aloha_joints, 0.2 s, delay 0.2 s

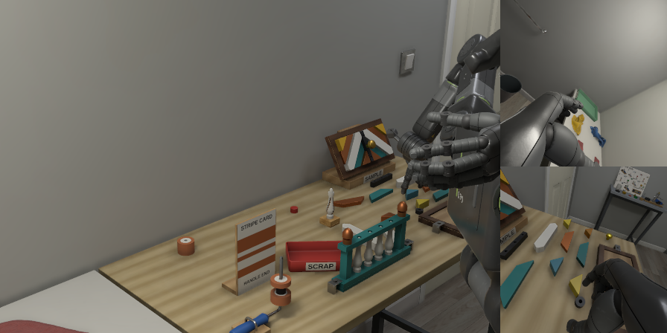R joints 40 124 -98 133 -135 70 6, 22 -602 93, 19 -27 -94, -83 -56 0, 38, tips 15 10 124, 15 83 126, 6 44 74, -10 40 66, -21 39 59. L joints 74 123 -21 125 94 -57 130, 291 432 626, 90 -43 -9, -40 -90 19, 96, tips 15 12 123, 21 -106 124, 4 -106 125, -13 -107 122, -28 -104 102. Torso joints 365. Base. Camera 549 1321 942, -1 -93 -37, -100 1 0
[1.288, 2.142, -0.359, 2.184, 1.640, -0.997, 2.262, 1.00, 0.015, 0.012, 0.123, 0.021, -0.106, 0.124, 0.004, -0.106, 0.125, -0.013, -0.107, 0.122, -0.028, -0.104, 0.102, 0.691, 2.172, -1.706, 2.318, -2.358, 1.217, 0.103, 0.40, 0.015, 0.010, 0.124, 0.015, 0.083, 0.126, 0.006, 0.044, 0.074, -0.010, 0.040, 0.066, -0.021, 0.039, 0.059, 0.365, 0.000, 0.000, 0.000]

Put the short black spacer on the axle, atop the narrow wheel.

[1.288, 2.141, -0.358, 2.183, 1.641, -0.997, 2.261, 1.00, 0.015, 0.012, 0.123, 0.021, -0.106, 0.124, 0.004, -0.106, 0.125, -0.013, -0.107, 0.122, -0.028, -0.104, 0.102, 0.688, 2.123, -1.786, 2.280, -2.390, 1.189, 0.179, 0.40, 0.015, 0.010, 0.124, 0.015, 0.083, 0.126, 0.006, 0.044, 0.074, -0.010, 0.040, 0.065, -0.021, 0.039, 0.059, 0.365, 0.000, 0.000, 0.000]
